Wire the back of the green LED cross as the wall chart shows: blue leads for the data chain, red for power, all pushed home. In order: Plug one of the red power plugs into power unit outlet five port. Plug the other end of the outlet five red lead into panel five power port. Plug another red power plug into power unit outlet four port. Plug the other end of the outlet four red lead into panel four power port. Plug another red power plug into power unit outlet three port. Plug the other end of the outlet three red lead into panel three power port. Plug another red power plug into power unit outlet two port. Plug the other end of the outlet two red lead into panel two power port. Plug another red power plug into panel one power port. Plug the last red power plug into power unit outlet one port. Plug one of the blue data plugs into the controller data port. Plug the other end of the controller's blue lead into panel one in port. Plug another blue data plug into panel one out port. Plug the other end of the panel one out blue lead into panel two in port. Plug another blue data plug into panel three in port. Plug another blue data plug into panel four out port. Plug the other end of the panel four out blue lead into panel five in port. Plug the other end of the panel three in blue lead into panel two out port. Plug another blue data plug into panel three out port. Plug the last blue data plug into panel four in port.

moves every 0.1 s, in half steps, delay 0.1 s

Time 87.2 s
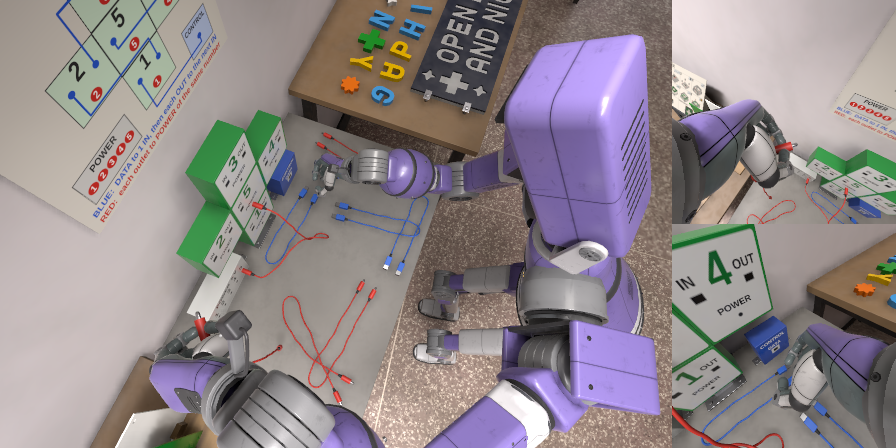C569 R483737368448579469479523595012t517528606i517566608m507544574r490540566e576733369 L456626266492577563592482535002t517466606i519443608m507455564r490458557e518644213

hold
hold
hold
R504504511498500498500 L509500525504498497500
R511508522495500497500 L521500553507498496500
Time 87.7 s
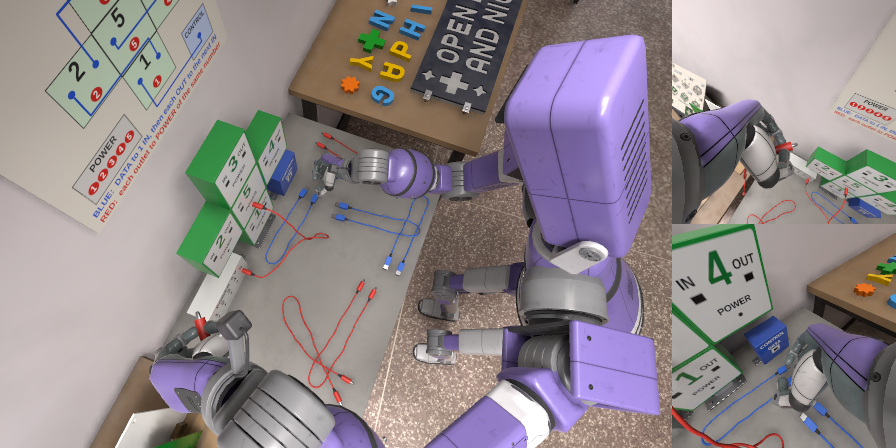C569 R483737368448579469479523595012t517528606i517566608m507544574r490540566e576733369 L456626266492577563592482535002t517466606i519443608m507455564r490458557e518644213

R515512534493500497500 L530498580509496494500
R517514542491500498500 L537498594509496494500e482494534
R517514544491500496500 L541498600511496492500e488480533
R517514544491500496500e517496525 L541500600511494492500e490476533
R517514544491498496500 L541498600511494494500e486482542
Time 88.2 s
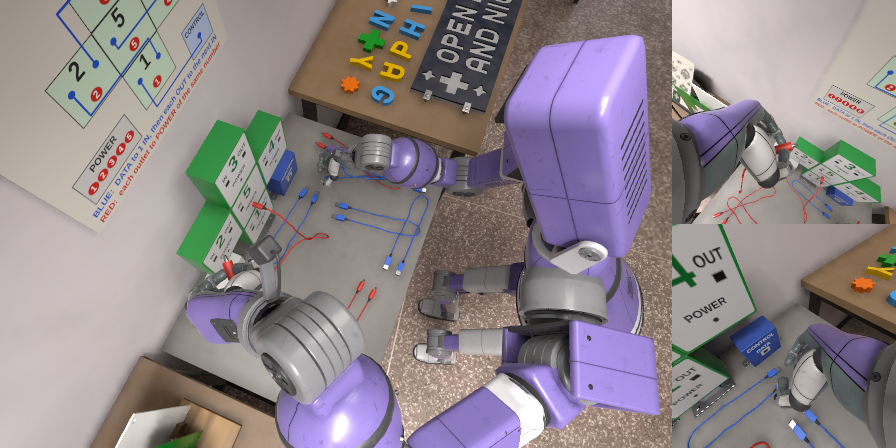C569 R486740377450579464480530593012t517528606i517566608m507544574r490540566e581734373 L464626286493572569590474536002t517466606i519443608m507455564r490458557e515643219

R517514545491498496500 L543496603513496493500r500499499e484482550
R519518545489500494500 L541502602511494492500
R519514543489500496500 L541500602511494494500
R517512544491500496500 L541498602511494494500
R517516544491500496500 L541500602513494493500
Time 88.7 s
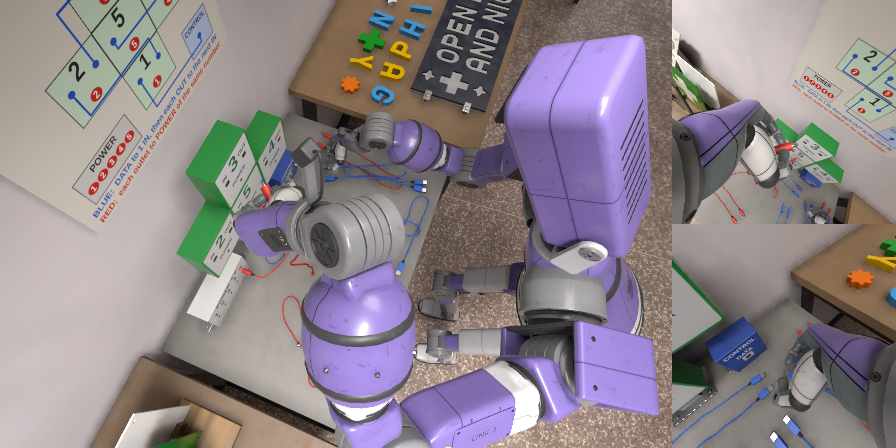C569 R491744388454577456480539590012t517528606i517566608m507544574r490540566e585732379 L475625313493565575586465538002t517466606i519443608m507455564r490457557e510638233

R517516542491498496500 L538502596511494494500
R516514538493498495500 L536510587511494494500
R511512524493500497500 L526532556507492493500e495504536
R507510513493500497500 L513558524502490491500e493520506
R500508498495500497500 L498580490500488492500t501496498
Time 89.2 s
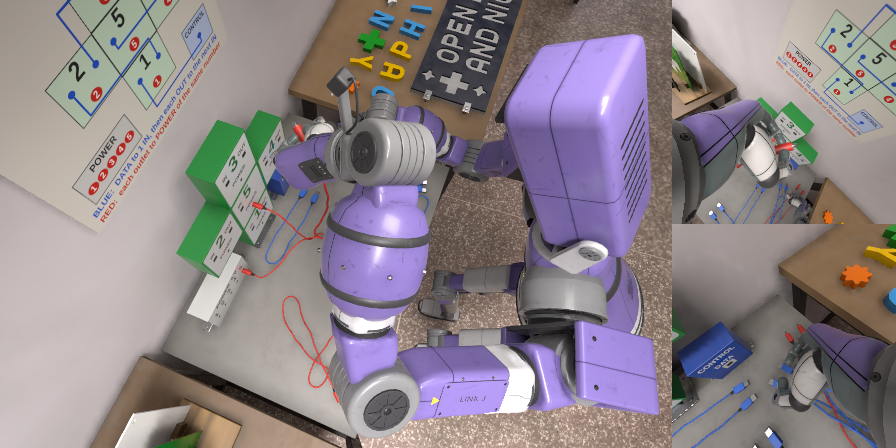C569 R495747397457575450481547586012t517528606i517566608m507544574r490540566e588731383 L485628336492559580581457540002t517466606i519443608m507455564r490457557e508636249

R494506493495500497500 L492596471498488492500r500501501
R493508487496500499500 L489602464498486490500
R496508489496500499500 L489600464496486491500
R496508489496500499500 L491602463496488491500t501494497i501507497m500500499r500499499
R496508489496500499500 L491602463496488491500t501495498i500506498e502554461
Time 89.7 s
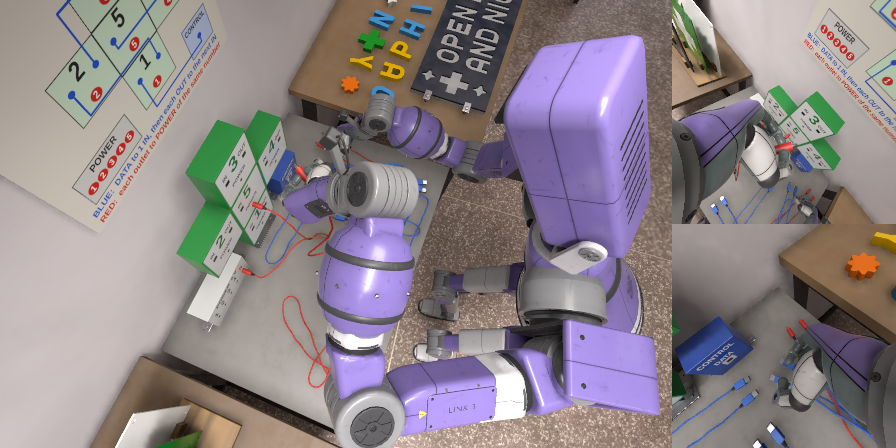C569 R494749396458574447482551584012t517528606i517566608m507544574r490540566e587731382 L483652330487560579572451549002t518466606i519443608m507455564r490458557e506650242

R495508487495500497500 L489604464498488490500t501494497i501506497e506554460
R495508487495498497500 L489602464498488490500t501496498i501505497e510554457
R494506489496498499500 L491602463498488490500i501505497
R494506491496500499500 L491600463498488490500m500500501
R496508489495500497500 L491602463498486490500r500501501
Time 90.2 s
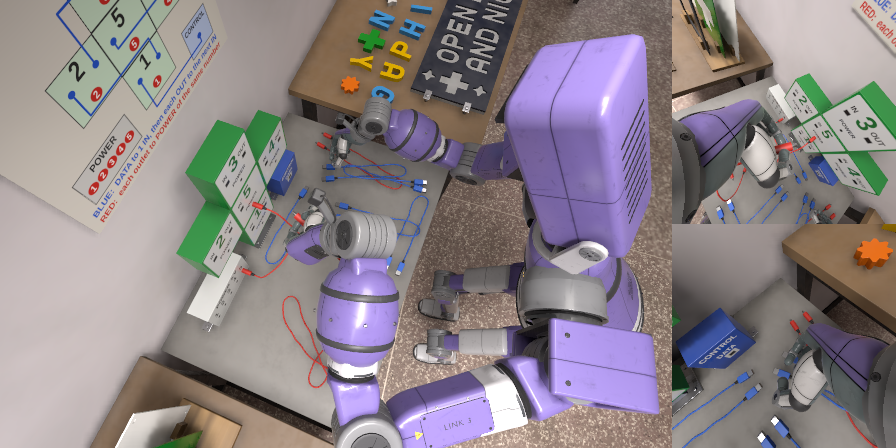C569 R493751392460572443482555582012t517528606i517566608m507544574r490540566e585731381 L480679320484563576562447558002t518466606i518443609m507455563r490457556e508665231

R496508489495500497500 L489602464498486490500
R496508489496500499500 L489600466498488492500
R496508489496500499500 L489602464500488492500
R496508489496500499500 L491602463500488492500
R494506489496500499500 L491600463500488492500
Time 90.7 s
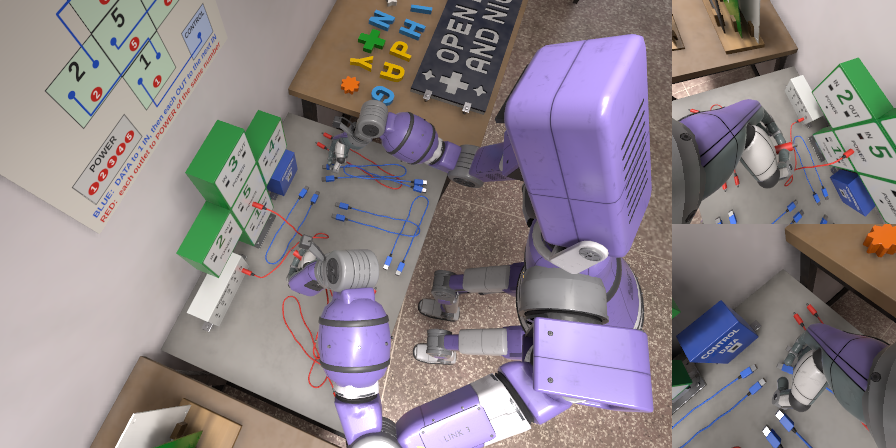C569 R492753389461570440483558579012t517528606i517566608m507544574r490540566e584732379 L477706311480565573550442564002t518466606i518443609m507455564r490458557e513680222

R494506489496500499500 L491600465500488490500
R496508489495500497500 L489602466500488490500e528536476
R496508489495498497500 L489604464502486491500e526532478
R494506489496498499500 L489600464503488493500e525530481
R496506489496500499500 L482588473501490494500t501495498i501506497r500500499e519530492
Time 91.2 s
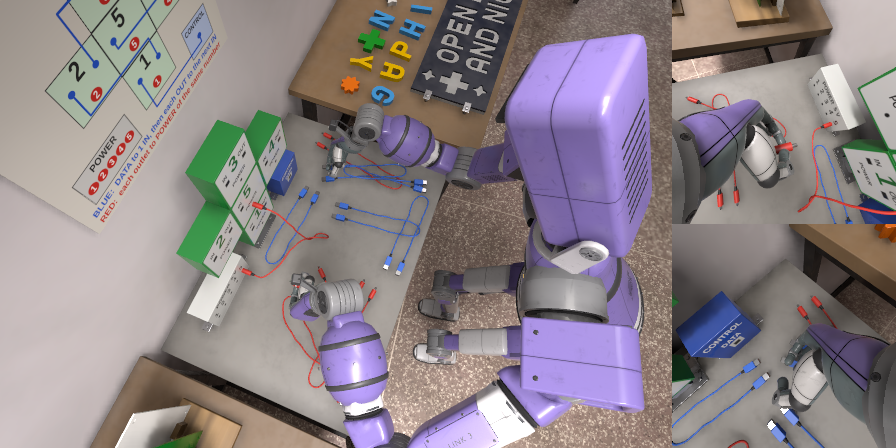C569 R491755386463568437484562577012t517528606i517566608m507544574r490540566e582732378 L474733301478566572538438569002t518466606i518443609m507455564r490458557e521690215

R496504493 L474574485501492496500t501494497i501507496m500500499r500499499e509526506
R497504496 L462556502502494498500t501493497i502508496e497518523
L449542512t501492496i502509495
L441530522t501491496
L440528524
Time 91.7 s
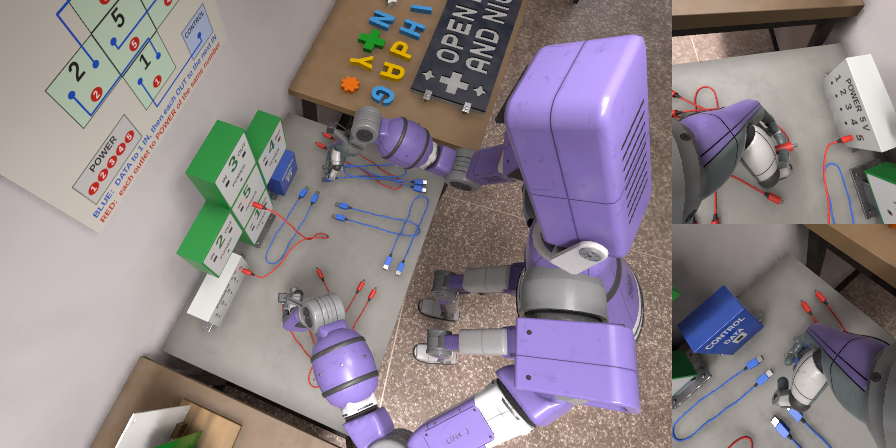C569 R490756384463567436484563576012t517528606i517566608m507544574r490540566e581732377 L466751299476566571531436570001t518466606i519444608m507455563r490457556e522696218

L442526524i501509495
L442524524
L440524526
L440524526
L442526526e481496565
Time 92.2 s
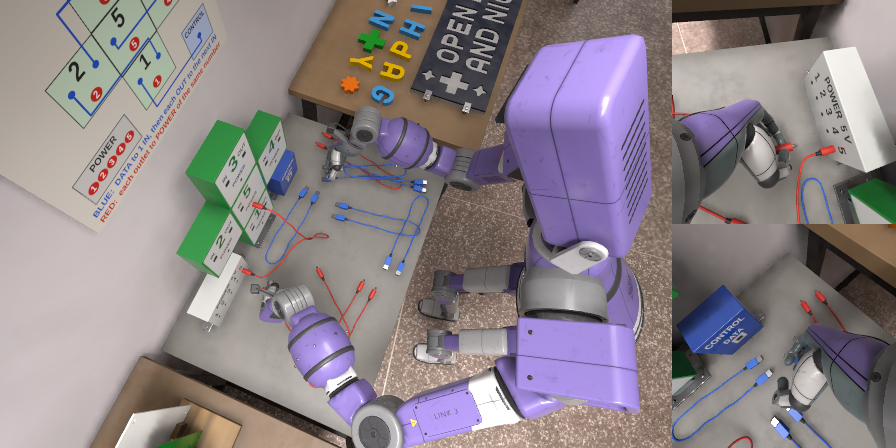C569 R490756384463567436484563576012t517528606i517566608m507544574r490540566e581732377 L450759305476566571531436570001t517466606i518444608m507455563r490457556e517699232

L447522523
L456516517
L472510512
L485504507
Lt502493497i502508496r500500499
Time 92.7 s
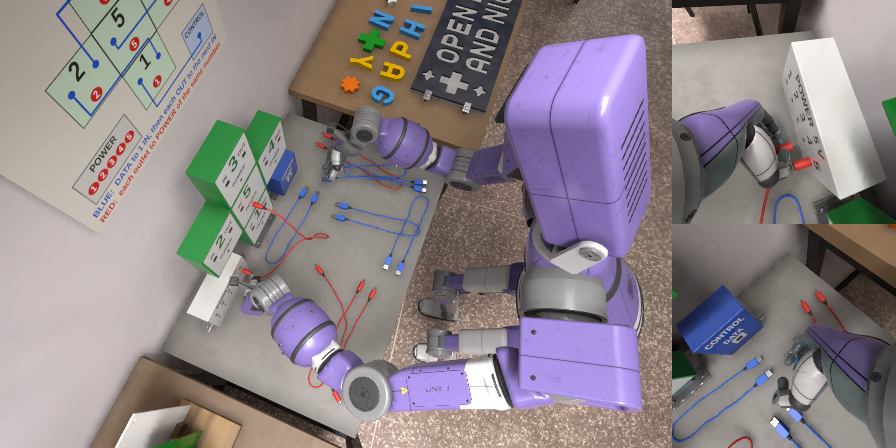C569 R490756384463567436484563576012t517528606i517566608m507544574r490540566e581732377 L438764310476566571531436570001t517466606i518444608m507455563r490457556e514699247

Lt501495498i501505497
Lt501496498
Lr500500501
Lm500500501
hold
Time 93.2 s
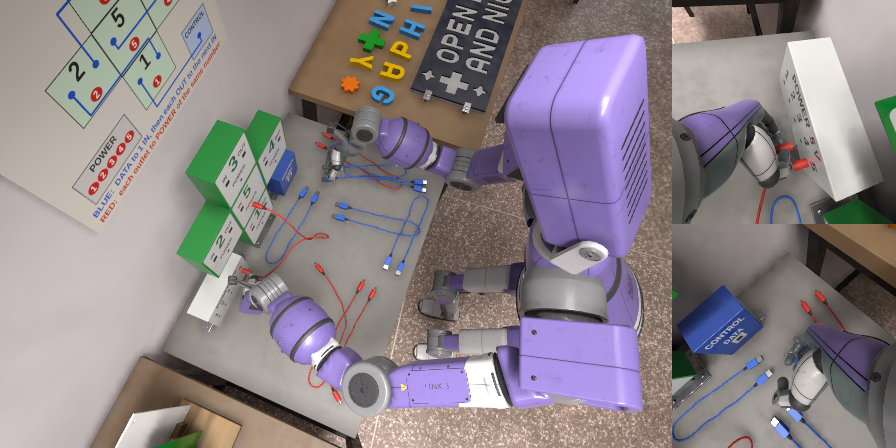C569 R490756384463567436484563576012t517528606i517566608m507544574r490540566e581732377 L437765310476566571531436570002t518466606i518444608m507455563r490457555e513699248

L498500500500496498500
L494500499500492498500
L488500500500492498500
L486500503
L491500504500498500500
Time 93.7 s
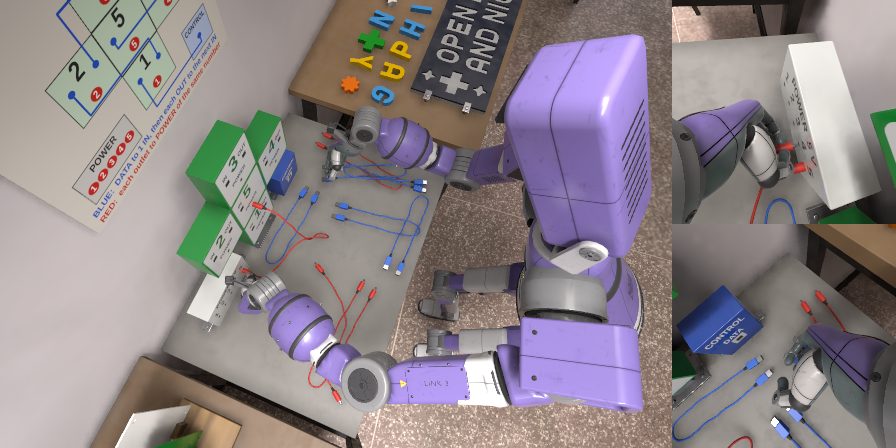C569 R490756384463567436484563576012t517528606i517566608m507544574r490540566e581732377 L435765310473566570527435571002t518466606i518443608m507455564r490457556e513698250

L495500503
Lt501495498r500501500
L498500502i501507497m500500499
Lt501494497i501507496
L498500502500498502500t502488494i503512493m500500501
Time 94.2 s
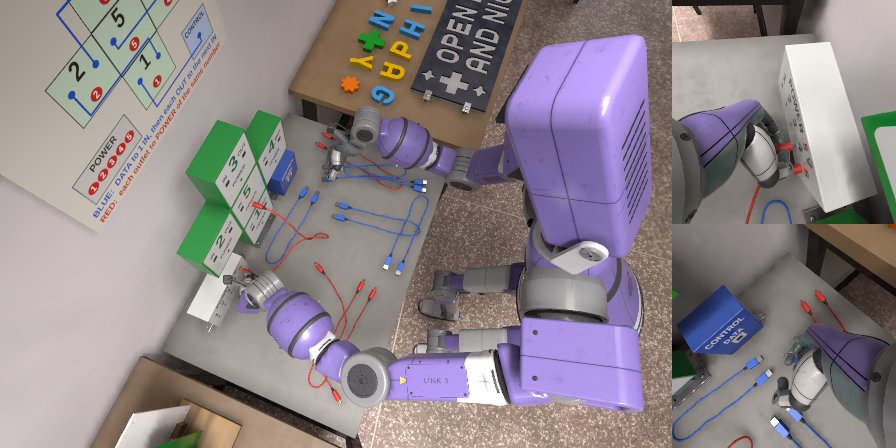C569 R490756384463567436484563576012t517528606i517566608m507544574r490540566e581732377 L435765310473566570527436572002t517466606i518443608m507455564r490458557e513698252

L496500503500496502500t503482489i504518488m500500501
L495500503500496500500t504479488i505520486
L489498506500496498500m500500499r500499500
L485498507499494496500
L483498507499494496500r500499499
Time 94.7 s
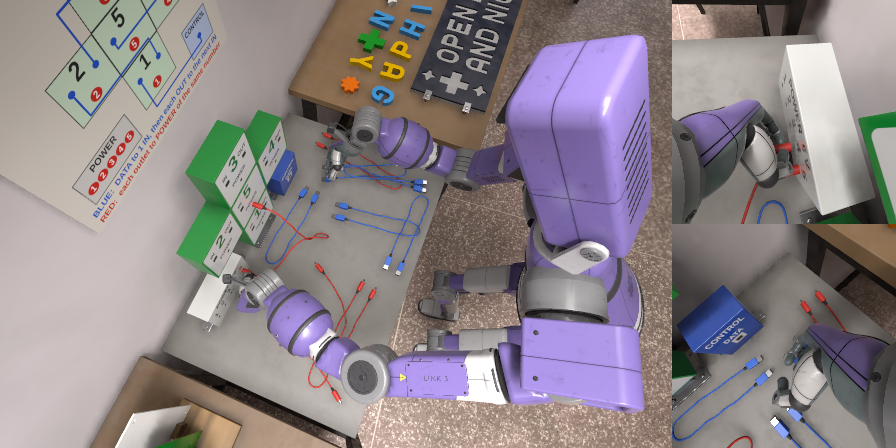C569 R490756384463567436484563576012t517528606i517566608m507544574r490540566e581732377 L434765311471567568524436573001t516465606i518444608m507455564r490457556e513698253

L484496509499494496500
L486494509497492495500
L489496506
L490494502500502502500
L488496502504508507500
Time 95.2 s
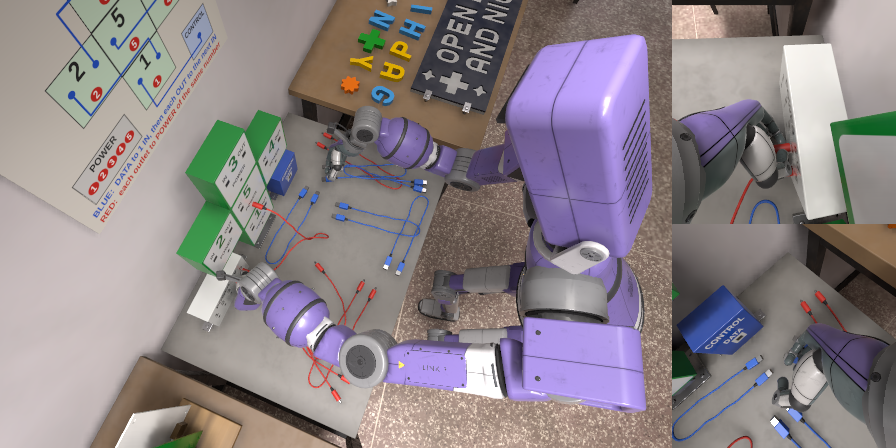C569 R490756384463567436484563576012t517528606i517566608m507544574r490540566e581732377 L432765311470569566518436575000t515465606i518443608m507455563r490457556e512696260

L488500500504510509500
L488500502
L491500506500498500500
L491498506499494496500
hold
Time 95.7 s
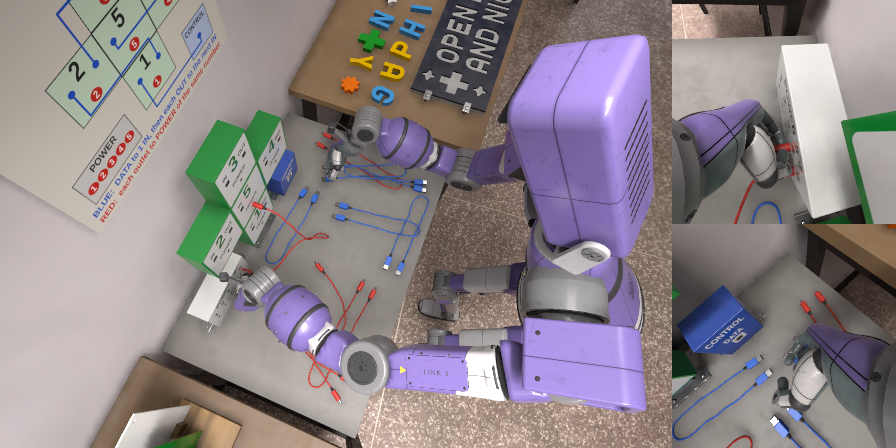C569 R490756384463567436484563576012t517528606i517566608m507544574r490540566e581732377 L432765311470567568522436574001t515465606i518444608m507455563r490457556e513697257

L489496504
hold
hold
L496498501501506504500
L504500497504510507500
L505500497t505479487
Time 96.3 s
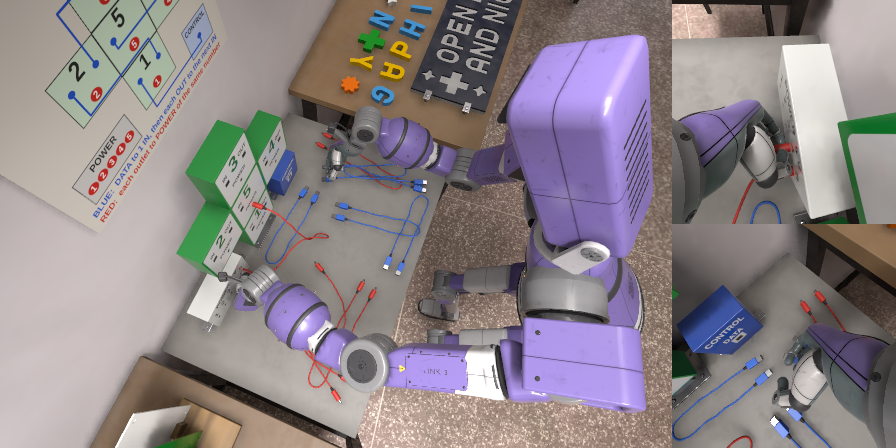C569 R490756384463567436484563576012t517528606i517566608m507544574r490540566e581732377 L432765311470567568522436574000t515465606i518444608m507455563r490457556e512697257

hold
L502498500
hold
Lt502484490i503516489
Lt501494497i501506497
Lt500501500i500499500
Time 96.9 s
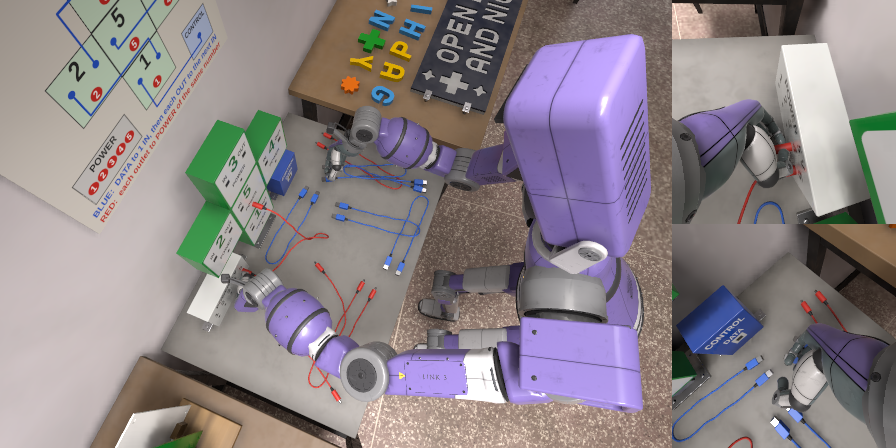C569 R490756384463567436484563576012t517528606i517566608m507544574r490540566e581732377 L433765311471566569525436572001t517465606i519444609m507455563r490457556e513698254

Lt500502500
Lt500502500i500498500
Lt500502499i500498499
Lt500505500i499493499m500500502r500501502
Lt500506501i498491499m500501506r500501505
Lt500503500i499494499m500502507r500501505
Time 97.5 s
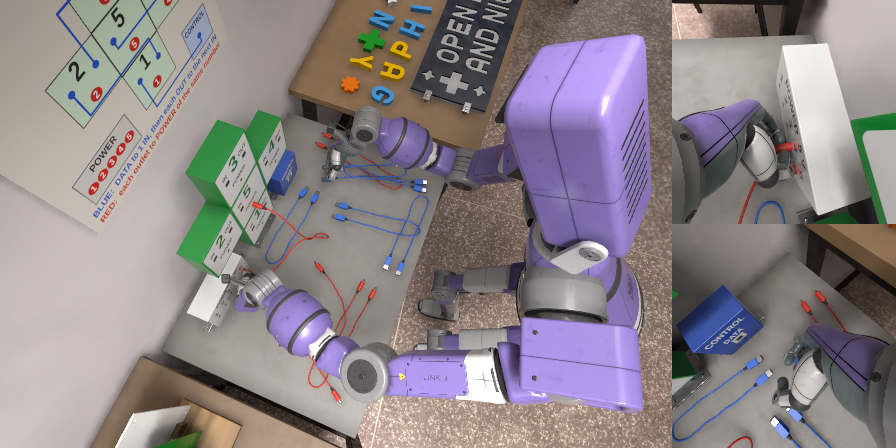C569 R490756384463567436484563576012t517528606i517566608m507544574r490540566e581732377 L433765311471566569526435572007t517469606i518439608m507455564r490457556e513698254

Li500498500m500501507r500501505
L502498498m500500505r500501505
L506492489500504500500t501500500r500501504
L514484479498508500500m500499502r500501503
L528476466498510500500r500501502
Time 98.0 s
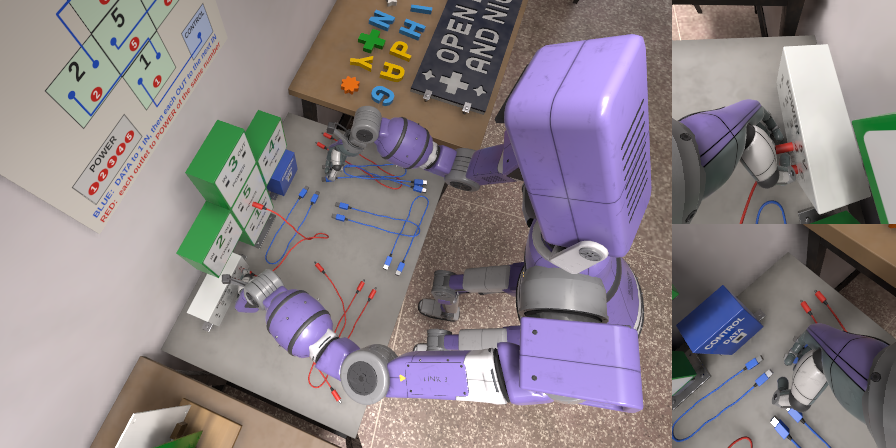C569 R490756385463567436484563576012t517528606i517566608m507544574r490540566e581732377 L434764310471566570526435572012t517472606i517434608m507457573r490459564e513698252

L542472463500510500500e508492417
L561472459e515490405
L576474462
L590476461500502498500
L593478465498504500500
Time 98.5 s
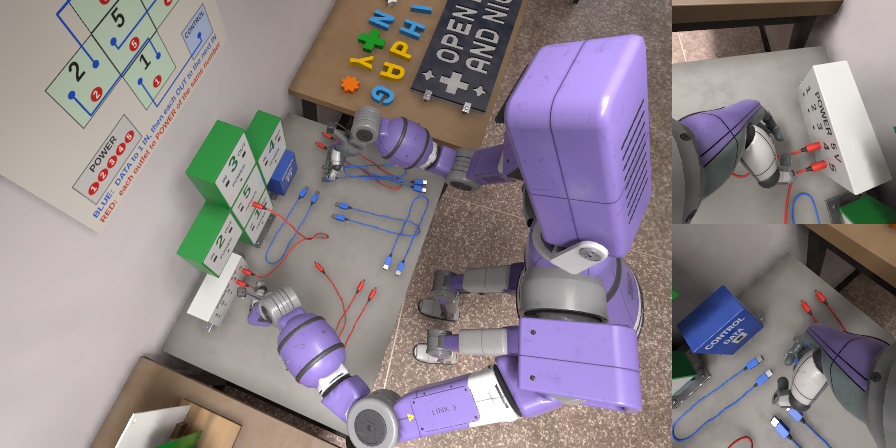C569 R490756384463567436484563576012t517528606i517566608m507544574r490540566e581732377 L446757301475566571531436571013t518472606i517434608m507456574r490460566e516697231

R503496504498500500500 L595486475495514505500
R506494509 L598496488492524512500e531494443
R507490513496500501500 L603506504486534521500e529498453
R509486514496500501500 L601510516483542528500
R509486516494500501500 L603514526482542530500
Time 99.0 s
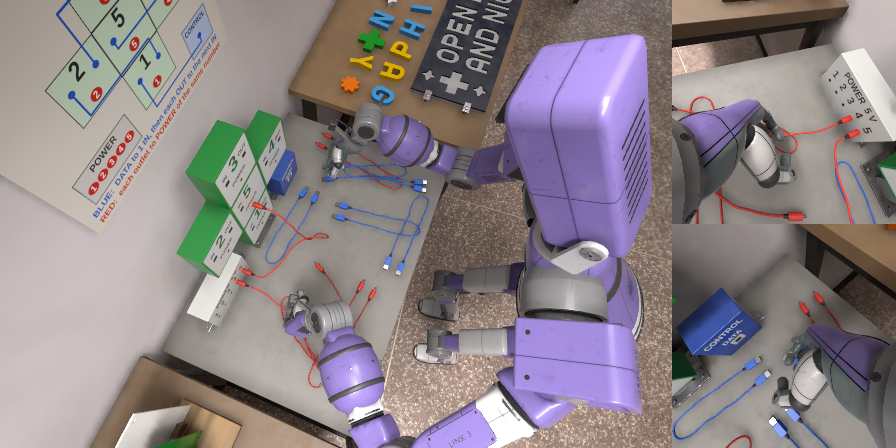C569 R491755386463566435484565575012t517528606i517566608m507544574r490540566e582732378 L472755296480569569547445569013t518472606i517434608m507456574r490460566e525696213

R508486519 L603512534480538533500
R507488517496500501500 L597510544476530533500e506538527
R505490515496500503500 L588510550476524531500e498544549
R505492513496500503500 L559512551475516528500e491544567
R504492511496500501500 L520514549474510522500
